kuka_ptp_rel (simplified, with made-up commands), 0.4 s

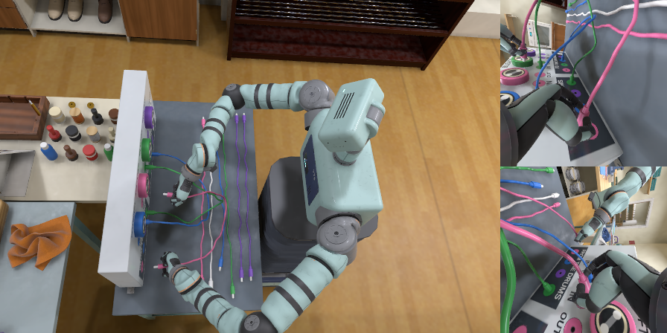R joints 58 32 -54 104 59 -71 2, 512 14 194, 57 -9 -82, 14 99 -2, 4, tips 14 27 90, 15 49 92, 6 38 53. L joints 76 63 -106 93 -9 -1 47, 542 226 82, 57 8 -82, -12 99 1, 4, tips 14 -27 90, 15 -50 92, 5 -38 53. Torso joints 310. Base. Camera 414 456 1382, -13 -42 -90, -99 4 12

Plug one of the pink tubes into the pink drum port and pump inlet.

R: PTP_REL {A1 3.72, A2 -3.83, A3 -1.98, A4 -18.26, A5 9.80, A6 14.16, A7 -23.74}
R: GRIP(0.0)
L: PTP_REL {A1 -5.38, A2 -6.80, A3 5.48, A4 -14.82, A5 -5.62, A6 13.46, A7 -7.35}
L: GRIP(0.0)
